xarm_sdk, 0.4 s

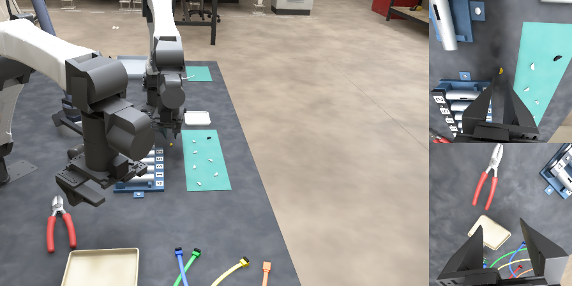R 400 -297 121, -9 4 -100, 1 100 4, 75. L 290 93 40, 0 0 -100, 86 50 0, 24. Camera 926 -707 588, -46 74 -49, 84 55 5
right.set_servo_cartesian([399.5, -296.8, 120.9, 177.9, -5.3, 179.6])
right.set_gripper_position(850)
left.set_servo_cartesian([289.5, 93.4, 40.1, -179.9, 0.0, 120.2])
left.set_gripper_position(271)

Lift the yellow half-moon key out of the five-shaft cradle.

left.set_servo_cartesian([288.2, 95.8, 32.4, -179.9, 0.0, 120.4])
left.set_gripper_position(158)
